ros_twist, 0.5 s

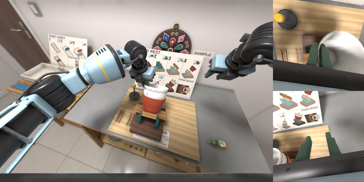R 526 -331 1069, 51 -14 -85, -26 -97 1, 36. L 569 -53 963, 8 -28 -96, -46 -86 21, 7. Base. Head 0 47. Camera 179 0 1344, 68 0 -73, 0 -100 0

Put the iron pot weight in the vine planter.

right_twist: {linear: {x: 0.000, y: 0.000, z: 0.000}, angular: {x: 0.00, y: 0.00, z: 0.00}}
right_gripper: {position: 0.036}
left_twist: {linear: {x: 0.001, y: 0.000, z: 0.000}, angular: {x: 0.00, y: 0.00, z: 0.00}}
left_gripper: {position: 0.034}
cmd_vel: {linear: {x: 0.000, y: 0.000}, angular: {z: 0.000}}
head: {pan: 0.00, tilt: 0.00}
